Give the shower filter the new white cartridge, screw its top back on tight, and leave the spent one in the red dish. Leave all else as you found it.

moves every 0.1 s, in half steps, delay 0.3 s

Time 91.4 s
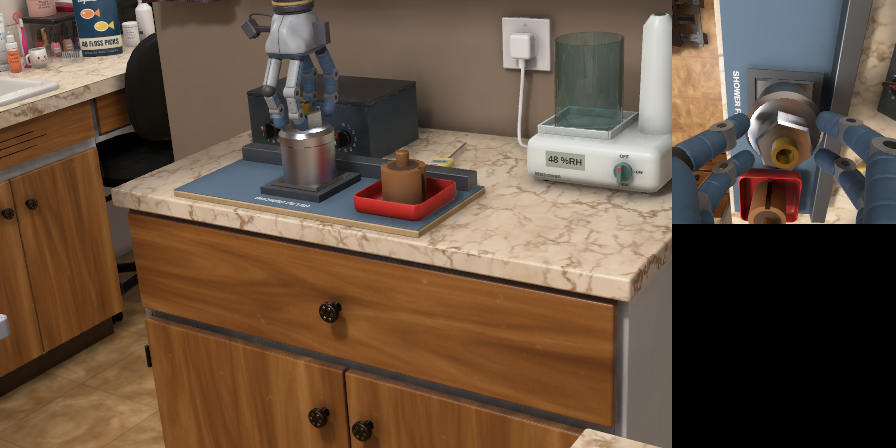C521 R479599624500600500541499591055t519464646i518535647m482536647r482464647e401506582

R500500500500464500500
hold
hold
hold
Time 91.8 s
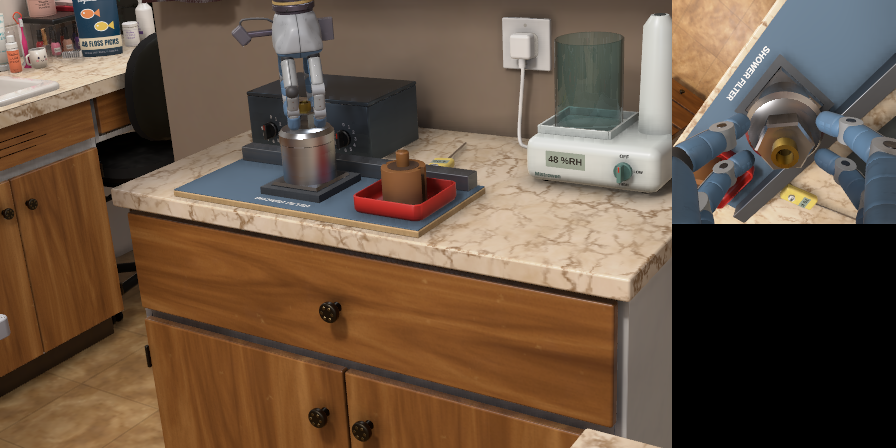C521 R480599624500600500483500599055t519464646i518535647m482536647r482464647e401506582

hold
hold
hold
R500502500
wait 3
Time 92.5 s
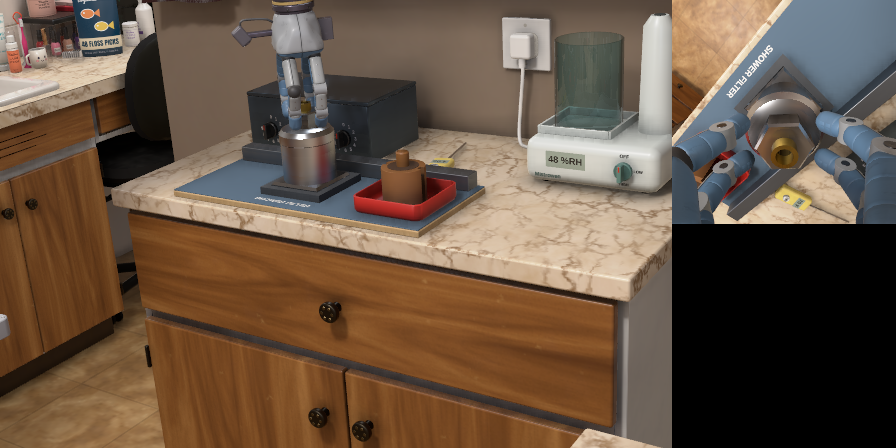C521 R479599624501600500481500598055t519464646i518535647m482536647r482464647e401506582

Rt500503501i500496500m500496500r500504500
Rt500507501i500493500m500493500r500507500
Rt500510501i500490500m500490500r500510500
Rt500511500i500488500m500488500r500512500
Rt500511500i500488500m500488500r500512500
Rt500506500i500494500m500494500r500506500
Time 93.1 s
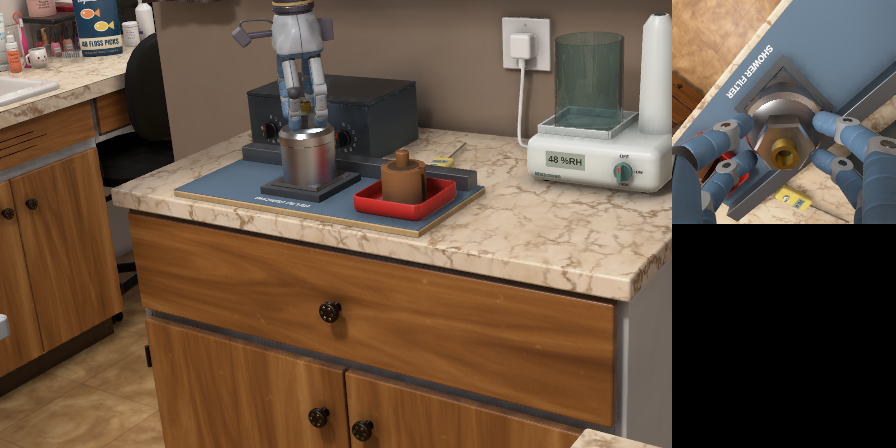C521 R479600624500600500481500598047t519469647i518531647m482532647r482469647e401506582

Ri500498499m500498499
Rt500509496i500487495m500486495r500513495
Rt500516493i500476490m500475490r500524490
Rt500519492i500472488m500471488r500528488
R500498500500510500500t499519492i500471487m500470487r500529487
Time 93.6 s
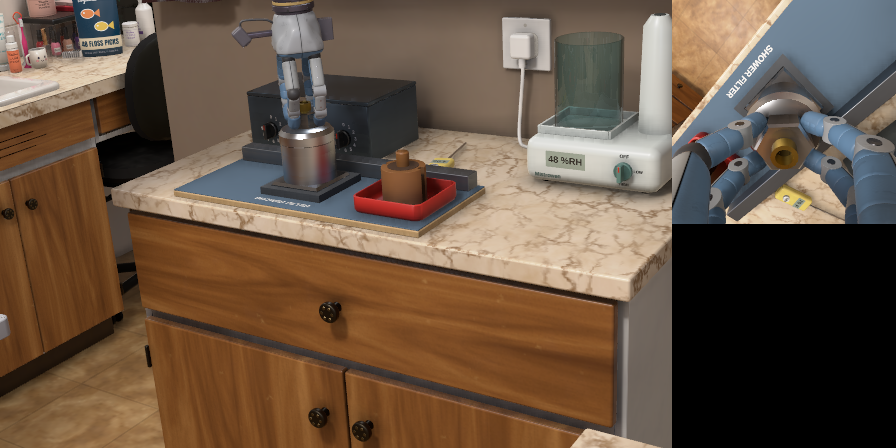C521 R479600624501600500481500598028t519478647i518523647m482523647r482478647e401506582

R500500500500526500500t499520491i500470486m500469486r500530486
R500500500500546500500m500470486
R500500500501568501500r500529486
R500500500501584501500i500471487
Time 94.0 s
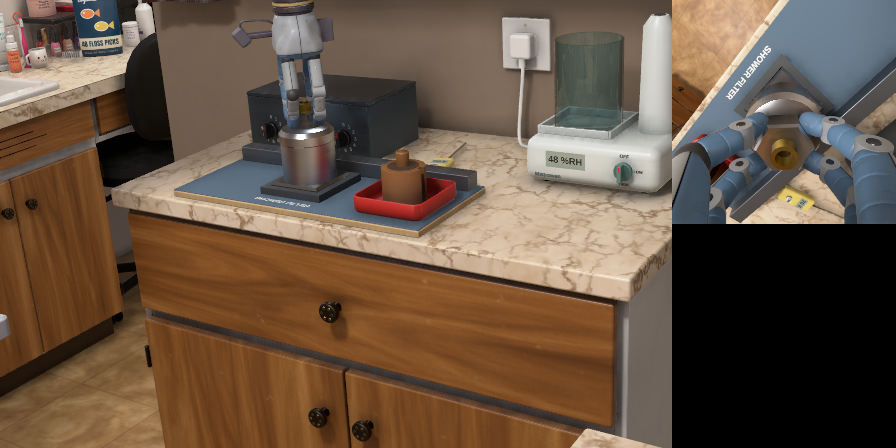C521 R479600624500600500487500599024t519480646i518520646m482521646r482480646e401506582

R500500500500592500500
R500500500500596500500
R500500500500598500500i500470486m500469485r500530486
R501500499501600501500
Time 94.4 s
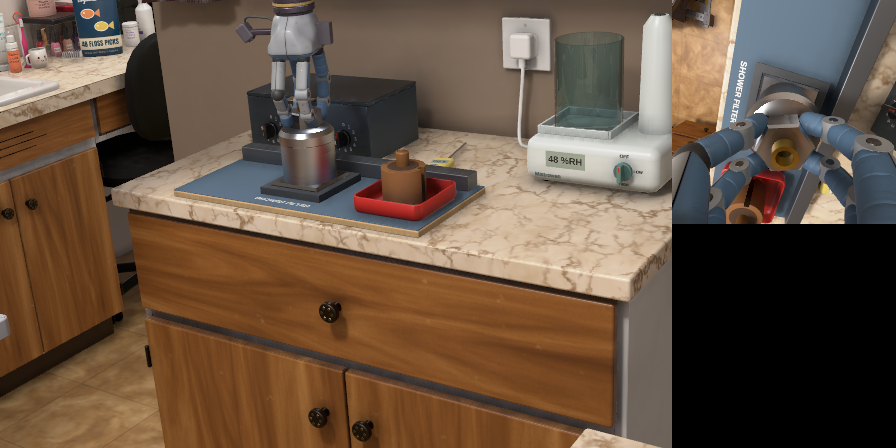C521 R479600624500600500538500593024t519480646i518520646m482521646r482480646e401506582

R501500499501600501500
R500500500500598500500
R500500500500598500500
R500500500500598500500
